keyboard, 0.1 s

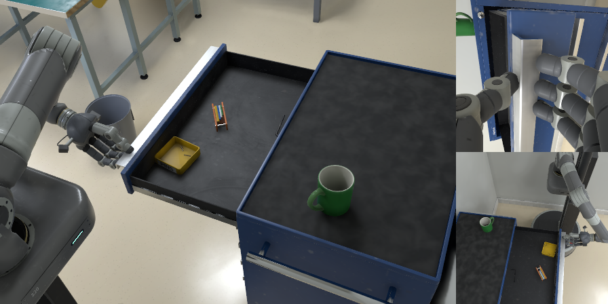R -386 997 951, 84 37 -41, -33 93 16, 16, tips 0 -27 180, 30 13 171, 0 13 171, -30 13 171. Camera 1062, -6 73 68, 100 9 0

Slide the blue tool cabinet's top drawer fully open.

> a2 w1 x15
